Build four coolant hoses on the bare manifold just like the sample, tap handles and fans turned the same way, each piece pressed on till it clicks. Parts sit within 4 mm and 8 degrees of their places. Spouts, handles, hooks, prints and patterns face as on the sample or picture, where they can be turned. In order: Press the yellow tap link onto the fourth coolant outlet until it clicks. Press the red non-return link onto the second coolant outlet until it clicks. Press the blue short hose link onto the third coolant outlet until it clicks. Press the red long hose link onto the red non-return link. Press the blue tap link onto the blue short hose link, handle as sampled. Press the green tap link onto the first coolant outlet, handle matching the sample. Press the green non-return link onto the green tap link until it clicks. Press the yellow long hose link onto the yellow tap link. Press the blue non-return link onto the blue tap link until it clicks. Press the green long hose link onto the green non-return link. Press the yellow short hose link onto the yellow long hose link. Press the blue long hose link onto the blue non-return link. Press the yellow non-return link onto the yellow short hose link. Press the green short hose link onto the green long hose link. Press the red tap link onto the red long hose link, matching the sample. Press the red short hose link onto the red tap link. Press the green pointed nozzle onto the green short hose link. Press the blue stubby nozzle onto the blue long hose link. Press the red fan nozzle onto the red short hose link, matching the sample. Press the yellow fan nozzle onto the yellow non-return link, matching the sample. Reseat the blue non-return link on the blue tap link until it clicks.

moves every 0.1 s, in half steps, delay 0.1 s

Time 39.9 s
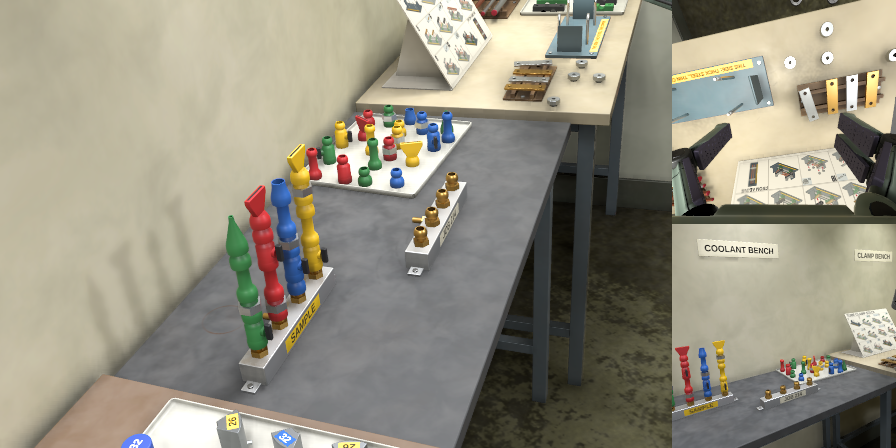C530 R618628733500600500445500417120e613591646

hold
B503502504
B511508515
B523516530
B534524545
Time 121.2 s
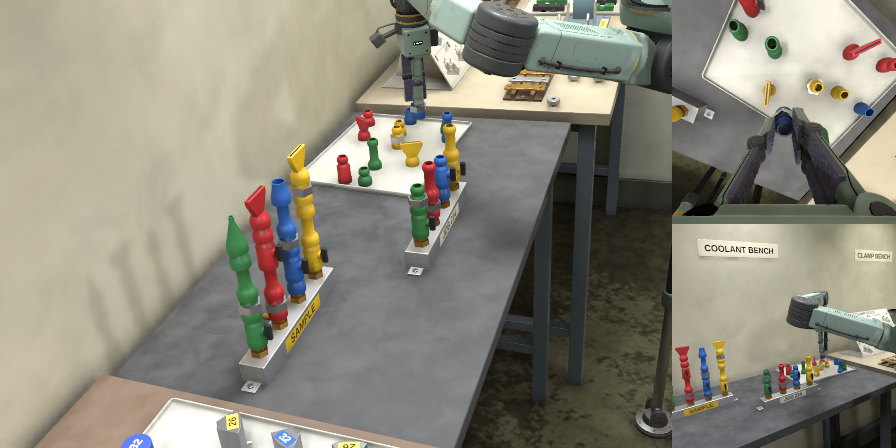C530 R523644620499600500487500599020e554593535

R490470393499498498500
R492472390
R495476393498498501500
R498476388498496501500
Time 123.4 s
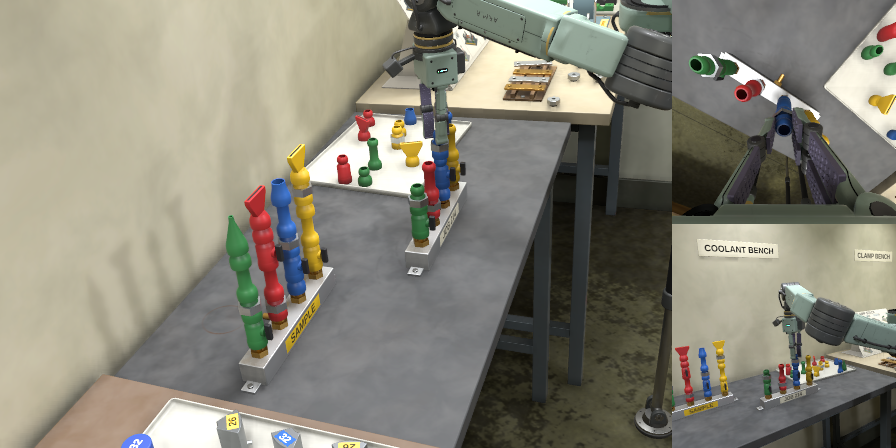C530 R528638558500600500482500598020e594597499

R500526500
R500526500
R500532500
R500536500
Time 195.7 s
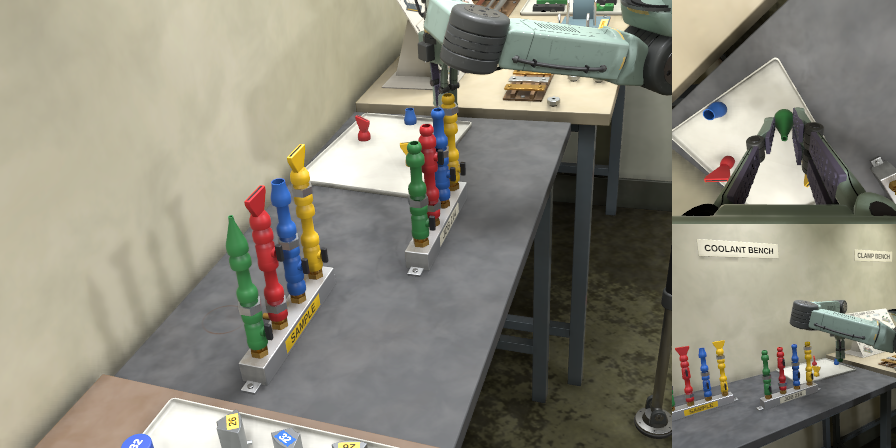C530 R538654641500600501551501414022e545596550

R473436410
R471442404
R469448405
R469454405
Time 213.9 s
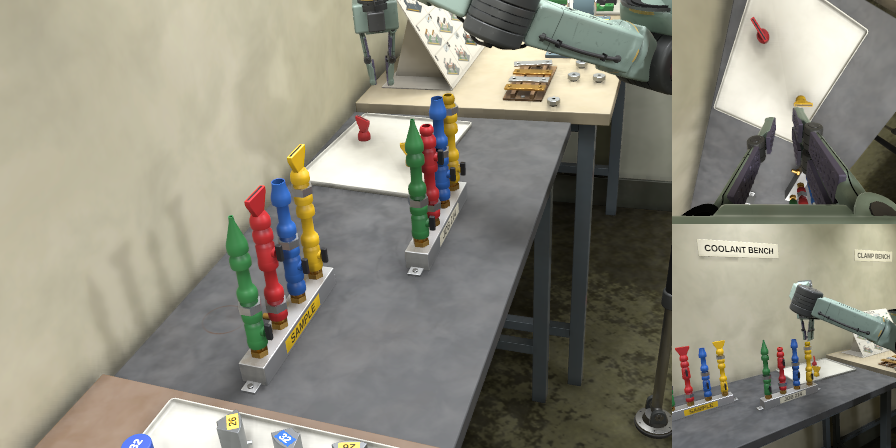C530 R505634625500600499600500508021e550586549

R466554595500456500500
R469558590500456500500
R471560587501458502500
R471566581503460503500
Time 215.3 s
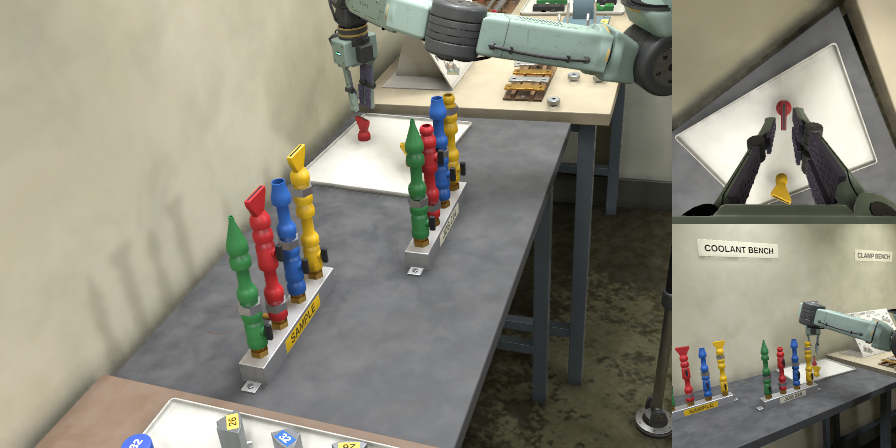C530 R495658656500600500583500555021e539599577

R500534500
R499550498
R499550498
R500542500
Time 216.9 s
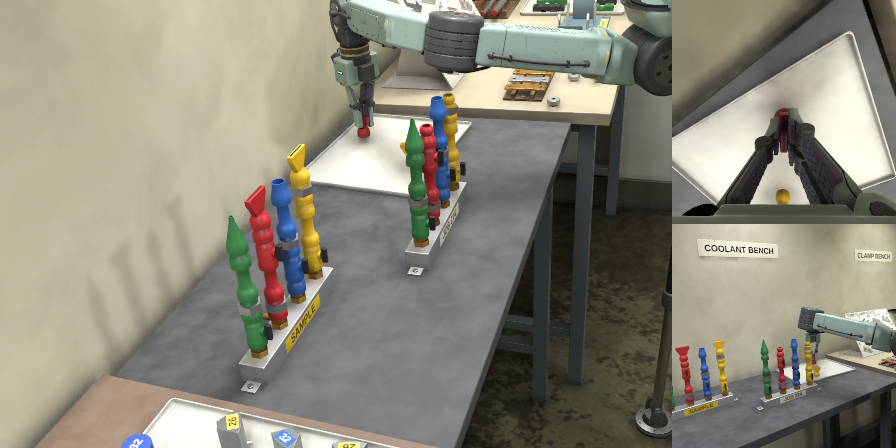C530 R495665654500600500584500554007e538602574

R509416443500514500500
R510418426500518500500
R511426414498520499500
R512434409498522499500
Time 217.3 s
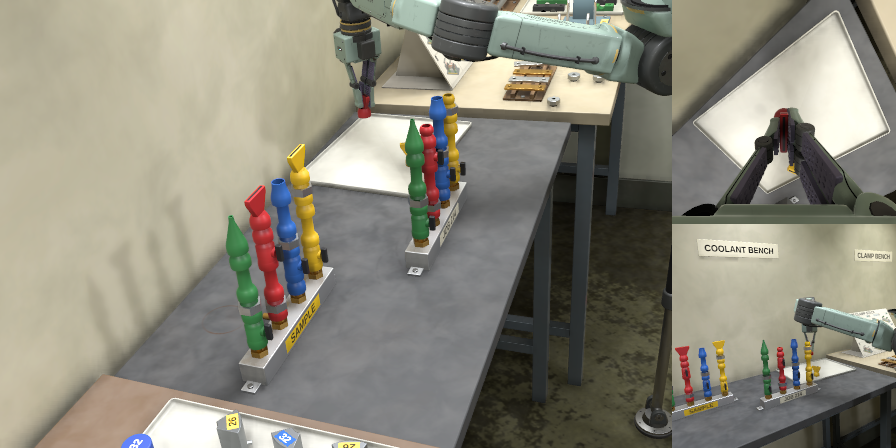C530 R497648639499600500590501543007e543594562

R512442403499524498500
R513446399499524498500
R512450397499524498500
R514452396498526499500
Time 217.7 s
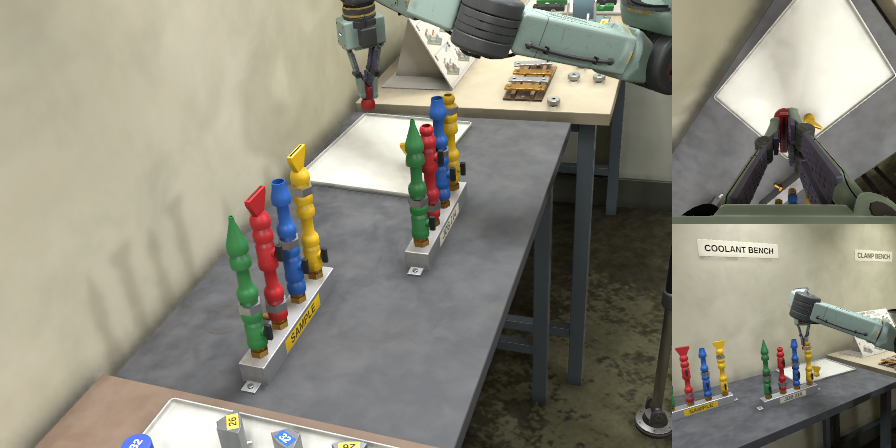C530 R499637619500600500596500527007e550589545

R514454394500526500500
R515456392500526500500
R518460393499526498500
R520462393498526499500
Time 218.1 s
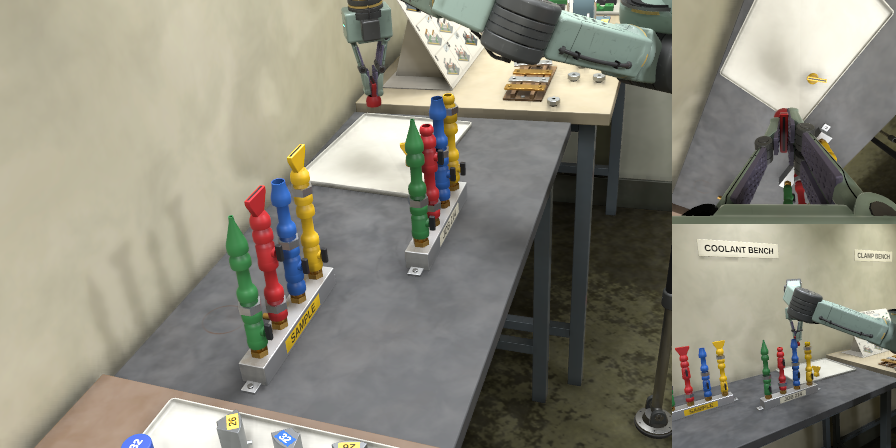C530 R503628597499600500600501509007e560587530

R521464392498526499500
R523466392499526498500
R526468395499526498500
R530470394500526500500
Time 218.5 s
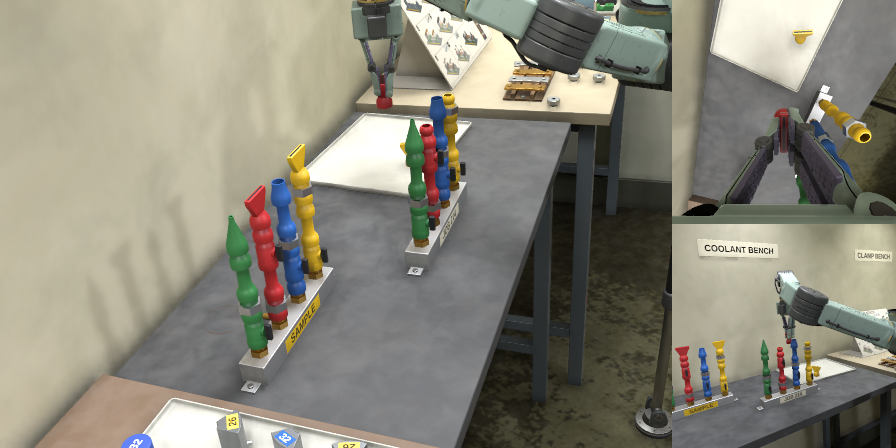C530 R508620575500600500599501490007e571588517

R534472393498526501500
R539476395498526499500e573488457
R542480399499526498500e578486459
R545484408499524498500e571498463
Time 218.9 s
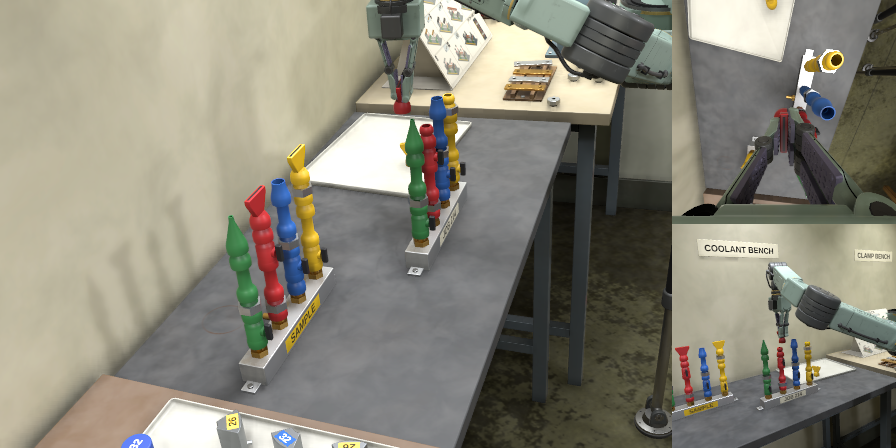C530 R516615553499600500596501471007e586587507

R537494433500518500500e557498474
R525504457498512501500e548486484
R513504480e527486494
R504504493499502498500e510494499
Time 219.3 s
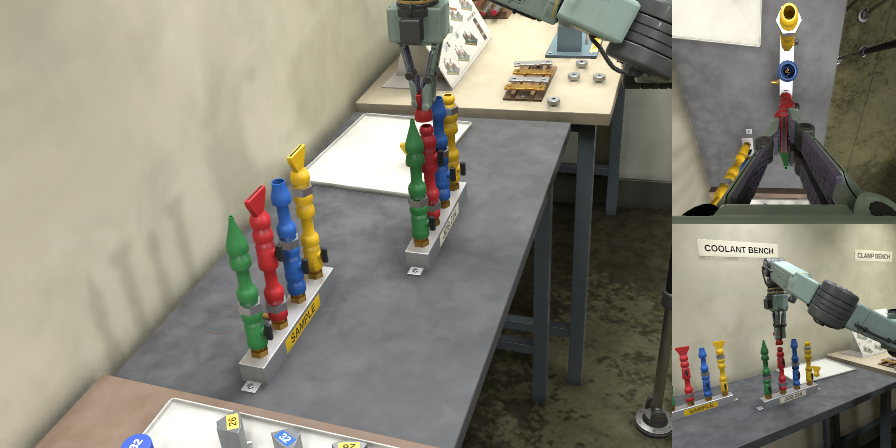C530 R522614542499600500593501462007e596586503

hold
hold
hold
R500506500
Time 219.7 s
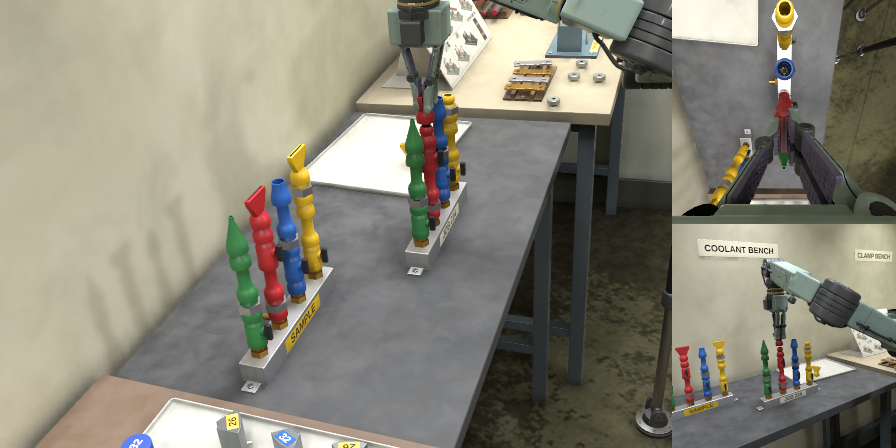C530 R521615542500600500592500462007e596586503

R500512500
R500520500
R501524502
R501526502
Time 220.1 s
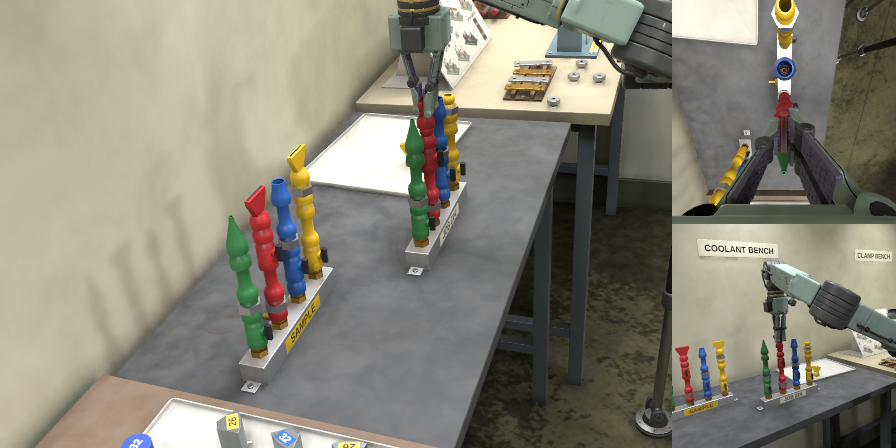C530 R521618543500600500592500462007e596588502

R500526500
R499530498
R498534499
R498532499
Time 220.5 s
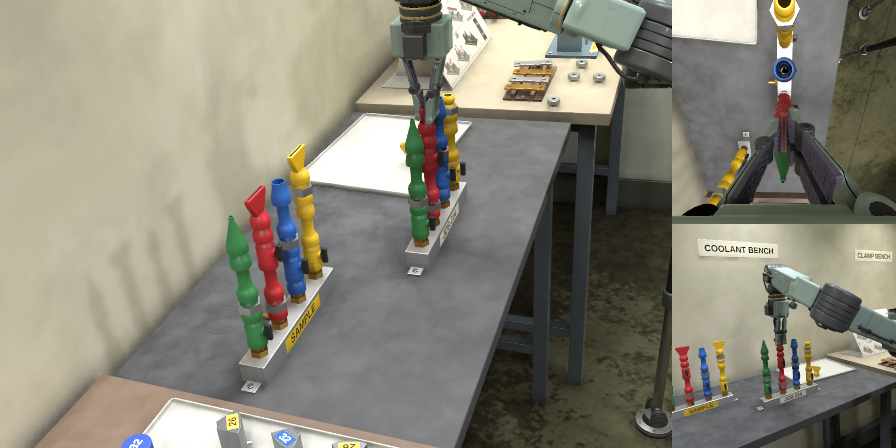C530 R522620543499600500592501462007e597589501

R498534499
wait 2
R498520499
R498508499
R498500499
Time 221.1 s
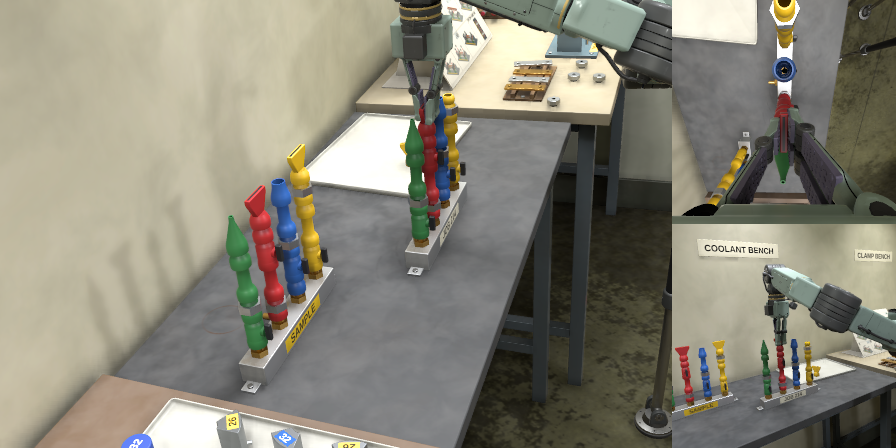C530 R522620543499600500592500462007e597589502

R500496500
R500494500
hold
hold
R500494500500498500514
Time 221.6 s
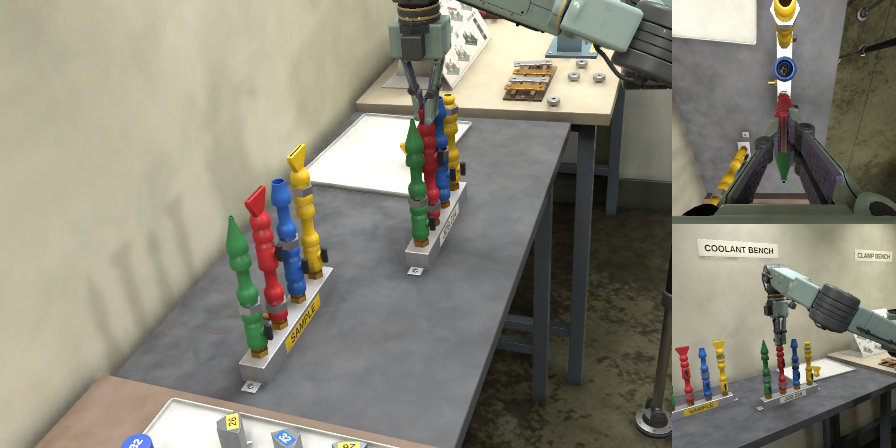C530 R521620542500600500592500462007e596589502

hold
hold
R500502500
hold
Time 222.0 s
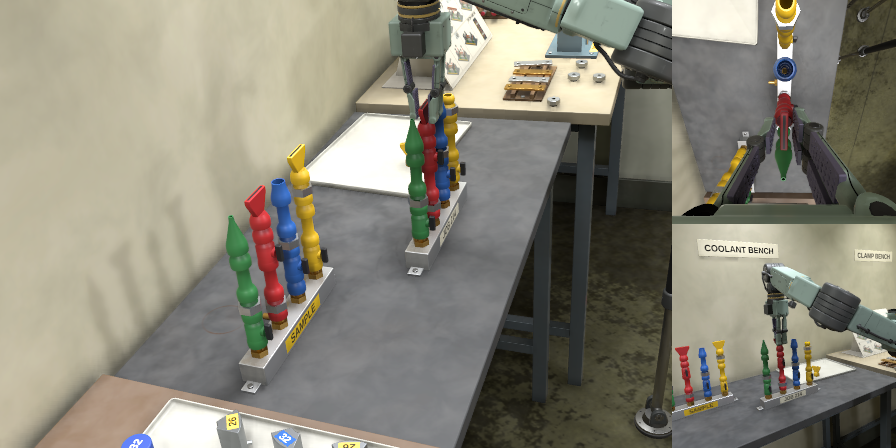C530 R521619543500600500593500463022e596588502

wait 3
R500488500
R500472500
R501448502500502500500
R500436508500504500500
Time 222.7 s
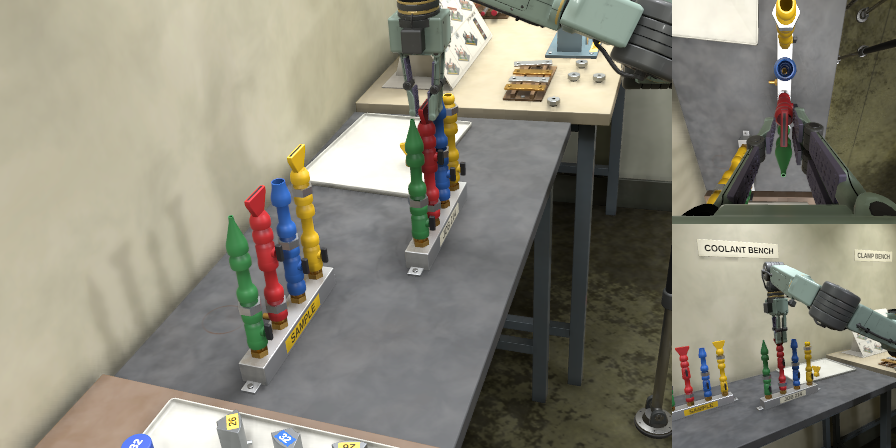C530 R521616542500600500593500463022e596586503

R499450527500512500500
R498478551500524500500
R496512574500534500500
R495534593500542500500
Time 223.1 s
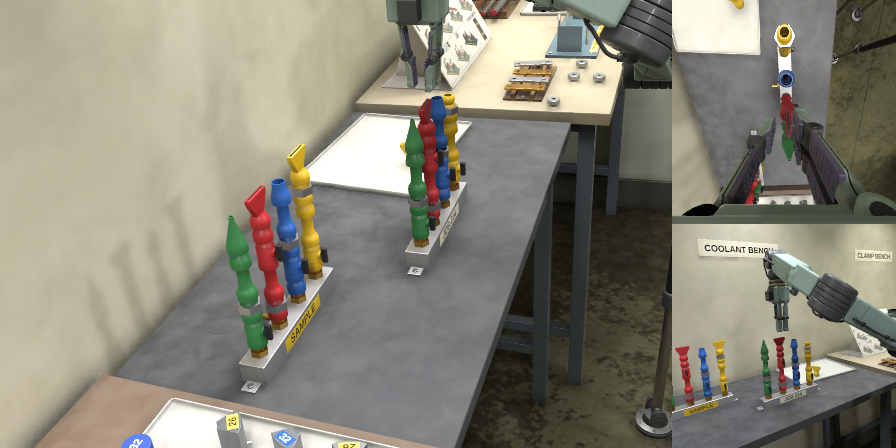C530 R521607550500600500588500452022e591583507

R495548601500546500500e451516518
R495552601500548500500
R497556601500548500500
R497558599502546499500
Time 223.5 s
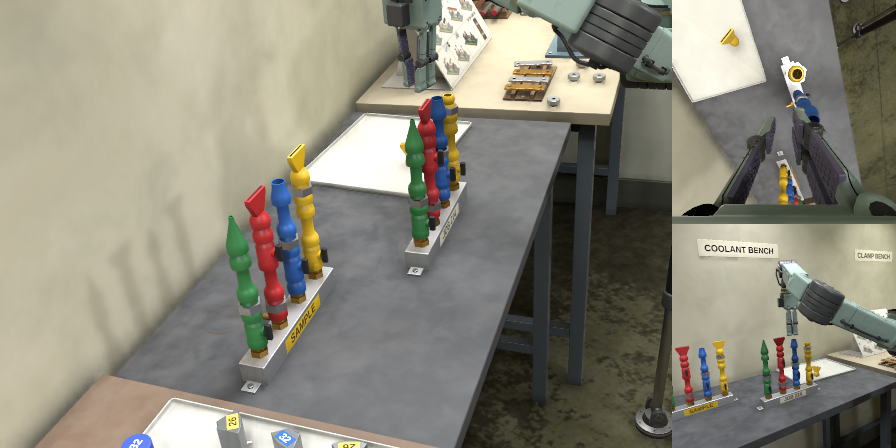C530 R520617570500600499567500426022e579587512

R496560597502544499500
R496562597502544501500
R496566595502544501500
R497568592500544500500
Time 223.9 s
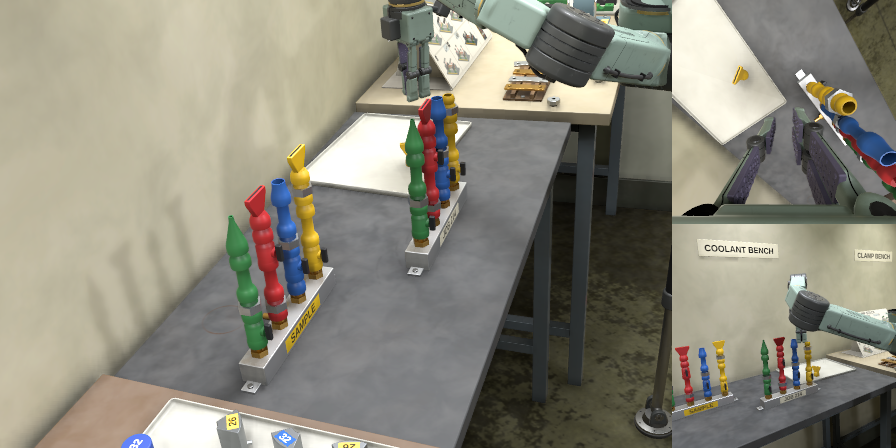C530 R520630590500600500540500408022e566594519

R496572590500542500500
R497574584501538502500
R496578576502534501500
R497578563502530499500
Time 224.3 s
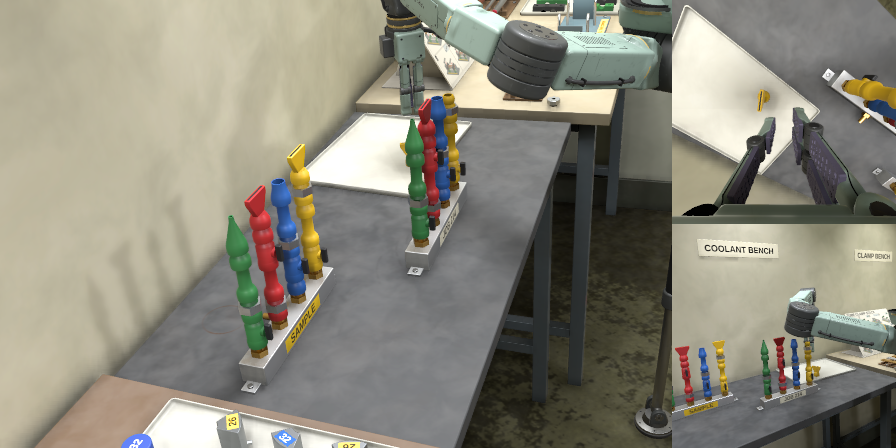C530 R519645609500600500511500401022e555601529

R499566542502520499500
R500548523500510500500
R500524508501504502500
hold
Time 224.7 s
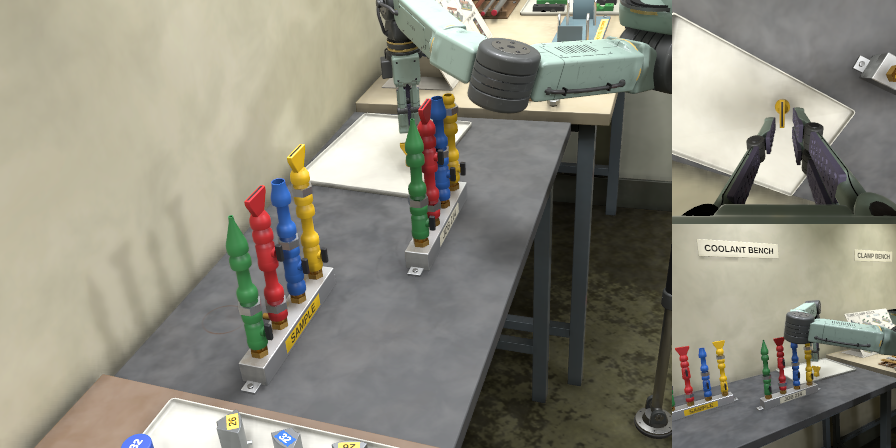C530 R519658617500600500499500400022e551606533

R500500500
hold
hold
R498516499
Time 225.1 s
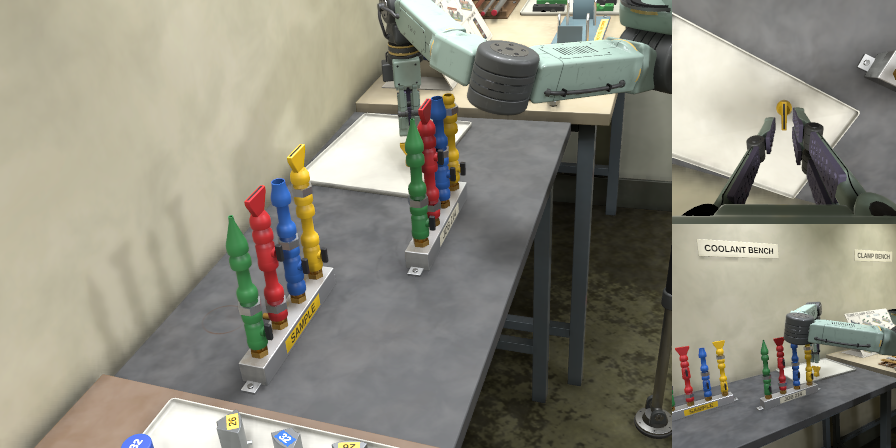C530 R519658617500600500498500400022e551606533

R498534499500498500500
R498550501
R500554500
R502542499
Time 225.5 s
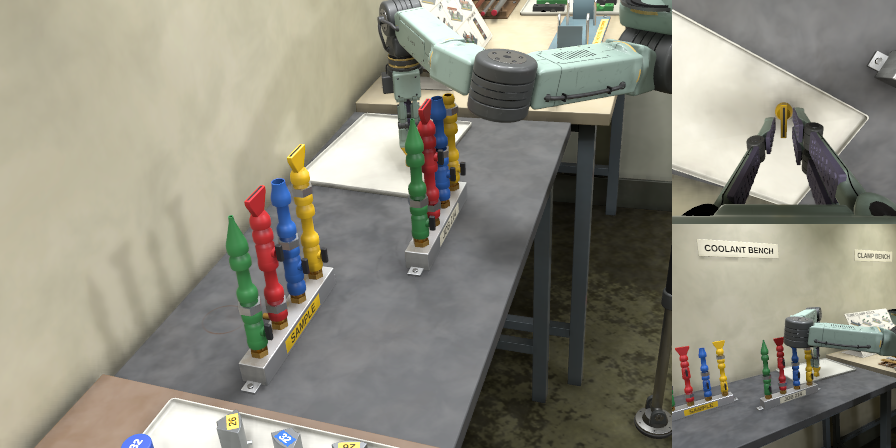C530 R518667617500600500499500400022e550611532

R500528500500500500478
R500514500
R500506500
hold
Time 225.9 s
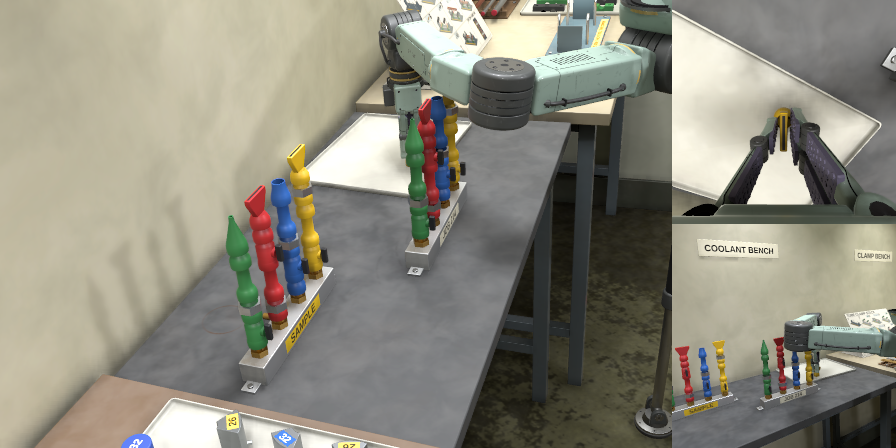C530 R519671617500600500499500400008e550613532

hold
hold
hold
R500488500
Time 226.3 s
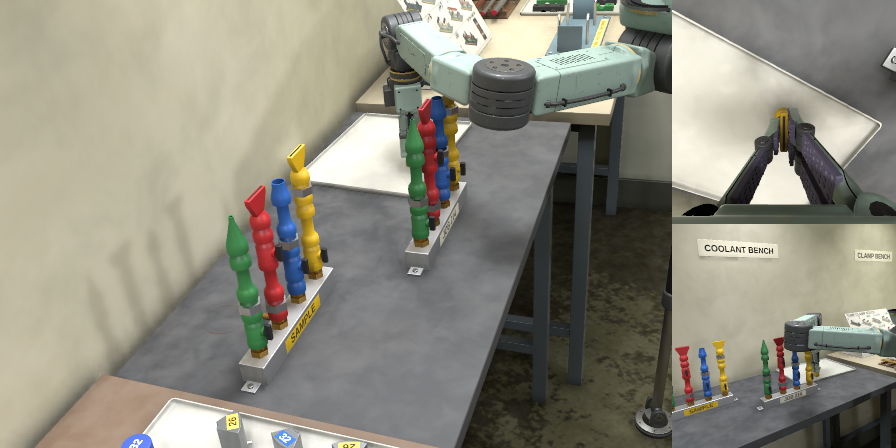C530 R519671617500600500499500400008e550613532

R499472498500498500500
R502444491500494500500
R506420484500488500500
R509404473500480500500
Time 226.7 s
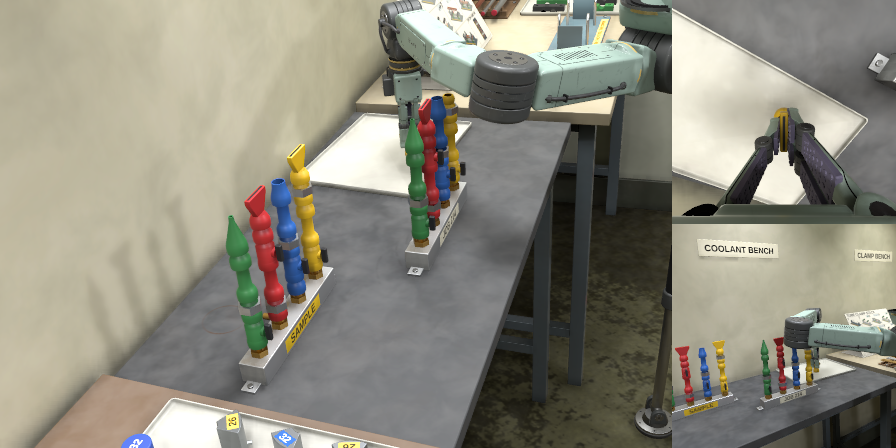C530 R519660615499600500504500400007e552607531

R512400463499472498500
R517402456499464498500
R520404446499458498500
R522408440500454500500
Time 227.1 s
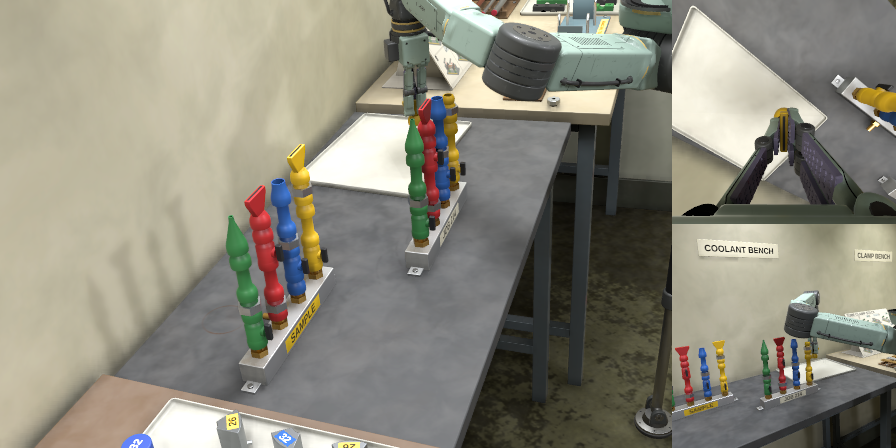C530 R522640606500600500528500404007e559596525

R521414436500452500500
R522418431499446498500e564446463
R525424428499444498500
R526430424499442498500
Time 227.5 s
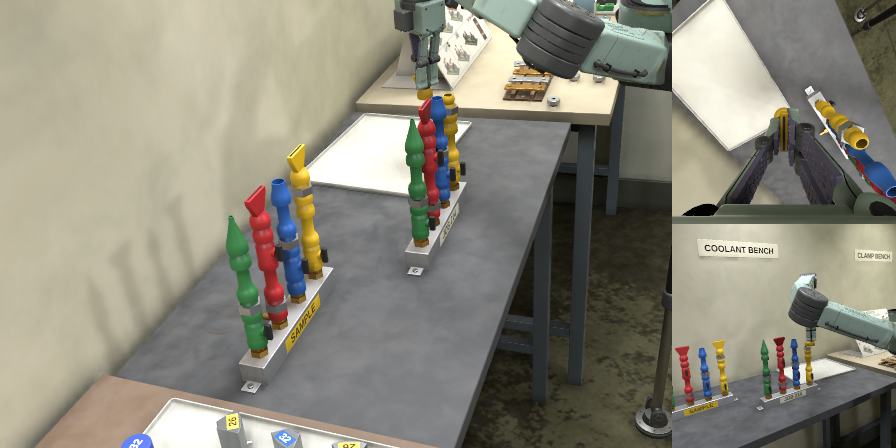C530 R527622592500600501561501421007e572586517

R528440423499440498500
R527460426499442498500
R523478433498448501500
R516498452498462501500
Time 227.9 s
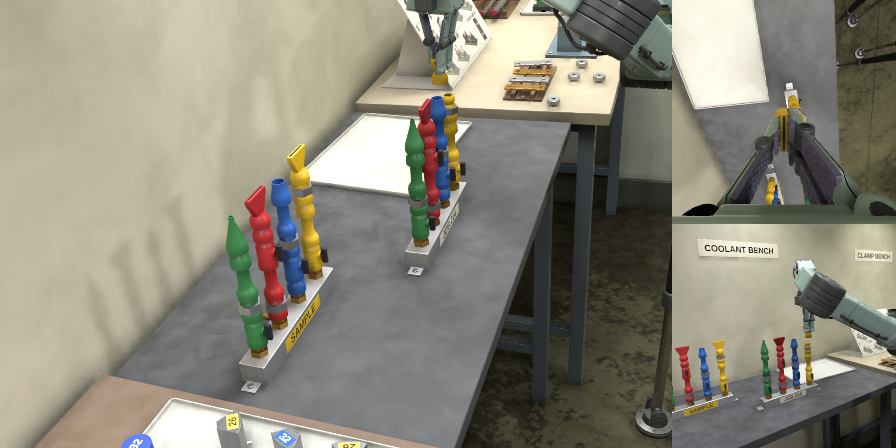C530 R533613575499600500590501456007e587580510

R510512470499476498500e520512482
R503514489e501516489
Re499508496
R500500500498500501500
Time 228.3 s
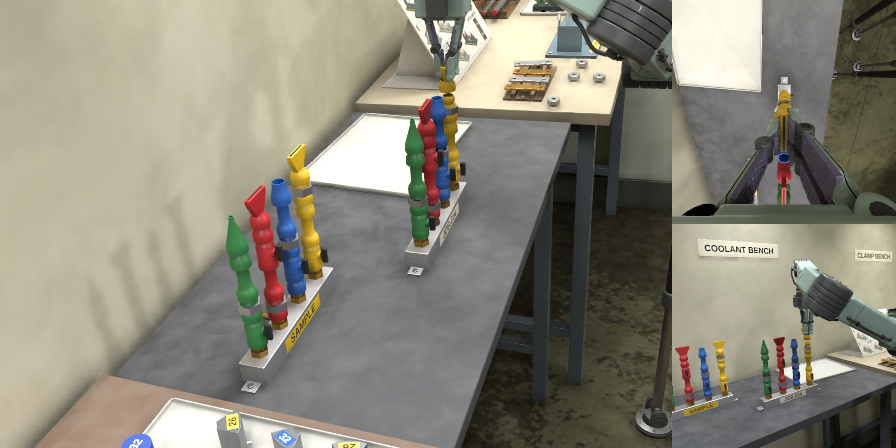C530 R534615573500600500592500462007e590582508

hold
hold
hold
R499508498
R501516498
